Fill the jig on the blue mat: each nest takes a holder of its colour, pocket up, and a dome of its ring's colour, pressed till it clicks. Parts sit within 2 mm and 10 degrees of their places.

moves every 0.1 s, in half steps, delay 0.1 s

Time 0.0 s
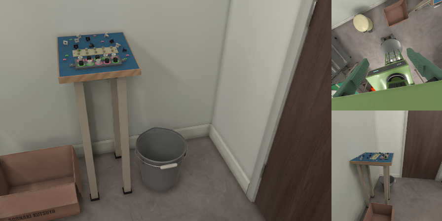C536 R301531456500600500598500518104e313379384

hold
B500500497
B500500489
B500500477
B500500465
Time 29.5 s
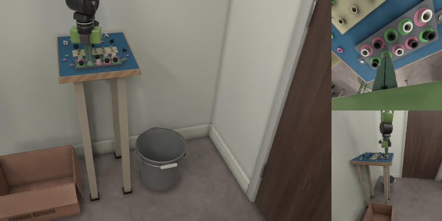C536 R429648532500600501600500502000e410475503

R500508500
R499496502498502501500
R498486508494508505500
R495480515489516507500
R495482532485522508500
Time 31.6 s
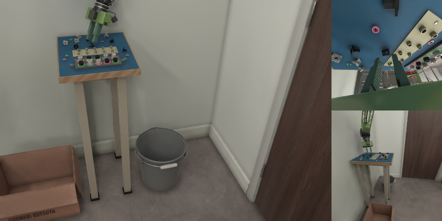C536 R420646578470587460580500440028e401516524

hold
hold
R499508498500502500500
R499514498500506500500
R501518498
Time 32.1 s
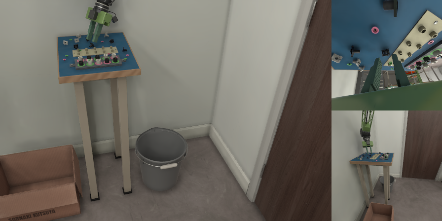C536 R420647577469587461579500439028e401516524

R501518498
R500516500
R500512500
R500508500
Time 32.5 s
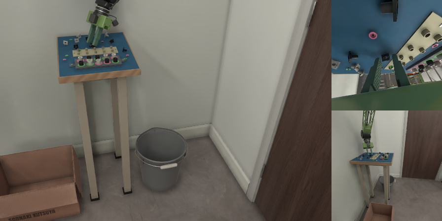C536 R420650577469587461578500437028e402518524

R500504500
hold
R500500500500500500486
hold
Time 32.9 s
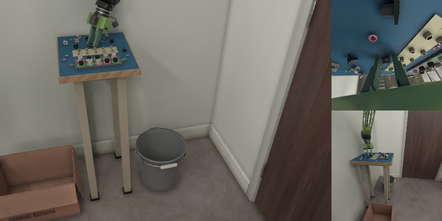C536 R420652577469587462578500437028e402519525

hold
hold
hold
R500492500
R500482500501498498500
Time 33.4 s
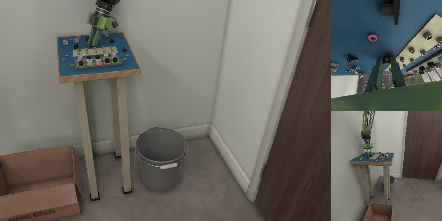C536 R420652577469587461578500437019e402519525

R501478498507492492500
R502480494510486486500
R502480486514482481500
R505482483517476478500
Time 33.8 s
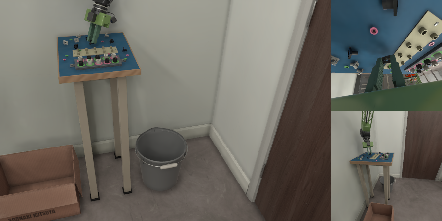C536 R420648577475590464581498441019e399511524

R505482476519474478500
R502484471518472480500
R501486467520472483500
R501486463519470485500
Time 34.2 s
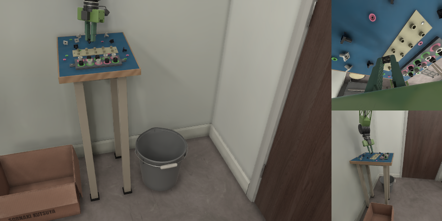C536 R421644571496596474590492457019e393494521

R502488457520470487500
R504490453520470489500
R502490451521470494500
R501494448522470496500
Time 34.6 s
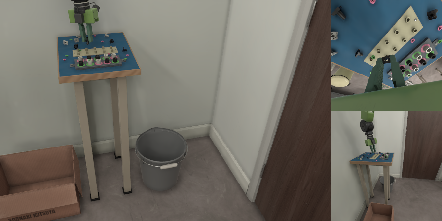C536 R422641562510599490597488477019e391479515

R499494446523472499500
R499496446525472501500
R501498446526474504500
R499502448527474506500
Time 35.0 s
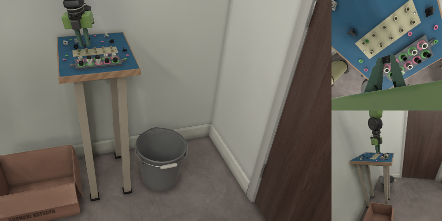C536 R422640551512599510599489497019e396470508

R496502451529476509500
R495504453530478511500
R497506460530480511500
R496508465531484514500
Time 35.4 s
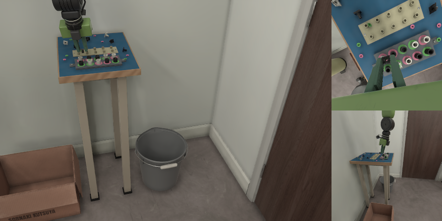C536 R421640541504595530599492512019e407467500

R495506474533484514500
R498506479533486514500
R500506485530490513500
R500506494524490511500
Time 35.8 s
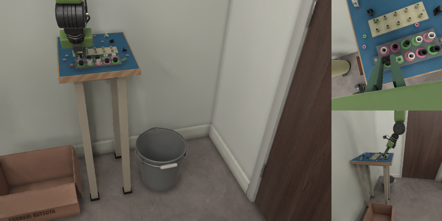C536 R420642534489584554597497524019e422473493

R499504498517492507500
R501506498509496505500
hold
R500502500502500501500
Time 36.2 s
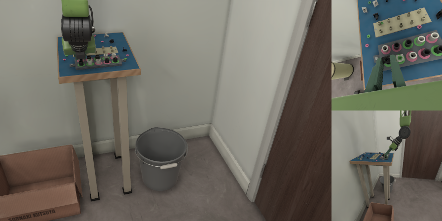C536 R420643533481575563596500529019e430480490

hold
hold
hold
hold
R500504500
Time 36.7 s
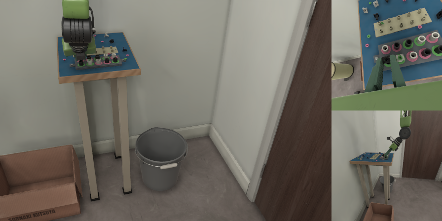C536 R420643532481574564596500529019e431480490

R500510500
R500512500
R500510500
R500510500
